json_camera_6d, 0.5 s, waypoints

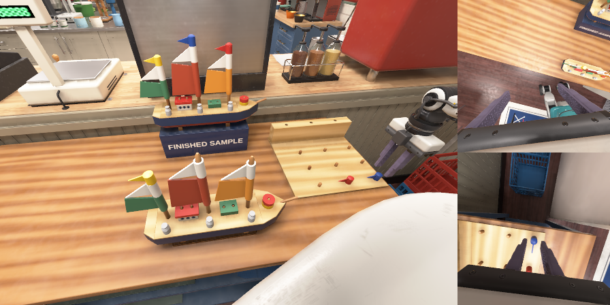R 538 54 648, 0 72 69, 15 68 -71, 36. L -422 -35 79, 0 72 69, 84 -37 38, 128. Base. Head -32 44. Camera 546, 0 -72 -69
{"right": {"position": [0.538, 0.054, 0.648], "rotation": [0.989, -0.105, 0.107, 0.150, 0.685, -0.713], "gripper": 0.036}, "left": {"position": [-0.422, -0.035, 0.079], "rotation": [-0.535, -0.587, 0.608, 0.845, -0.373, 0.384], "gripper": 0.128}, "base": [0.000, 0.000, 0.000], "head": [-0.563, 0.768]}

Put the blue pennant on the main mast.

{"right": {"position": [0.537, 0.083, 0.675], "rotation": [0.989, -0.105, 0.107, 0.150, 0.684, -0.714], "gripper": 0.036}, "left": {"position": [-0.422, -0.035, 0.079], "rotation": [-0.535, -0.587, 0.608, 0.845, -0.373, 0.384], "gripper": 0.128}, "base": [0.000, 0.000, 0.000], "head": [-0.560, 0.766]}
